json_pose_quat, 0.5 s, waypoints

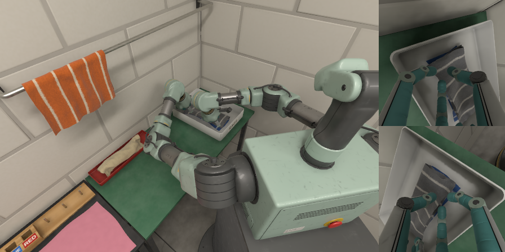R 542 74 884, 35 -36 -87, -60 63 -50, 24, tips 0 -20 147, 18 10 147, -17 10 146. L 673 198 880, 41 -29 -87, 70 -50 50, 24, tips 0 20 147, 17 -10 146, -17 -10 147. Base. Camera -189 309 1625, 69 -9 -72, -16 -99 -3
{"right": {"position": [0.542, 0.074, 0.884], "rotation": [0.098, -0.359, 0.896, -0.241], "gripper": 0.024, "thumb": [0.000, -0.020, 0.147], "index": [0.018, 0.010, 0.147], "middle": [-0.017, 0.010, 0.146]}, "left": {"position": [0.673, 0.198, 0.880], "rotation": [0.231, 0.859, 0.441, 0.117], "gripper": 0.024, "thumb": [0.000, 0.020, 0.147], "index": [0.017, -0.010, 0.146], "middle": [-0.017, -0.010, 0.147]}, "base": [0.000, 0.000, 0.000]}

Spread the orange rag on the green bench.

{"right": {"position": [0.520, 0.083, 0.951], "rotation": [0.111, -0.353, 0.886, -0.279], "gripper": 0.025, "thumb": [0.000, -0.021, 0.147], "middle": [-0.018, 0.010, 0.146]}, "left": {"position": [0.650, 0.207, 0.948], "rotation": [0.265, 0.849, 0.436, 0.137], "thumb": [0.000, 0.021, 0.147], "index": [0.017, -0.010, 0.147]}}
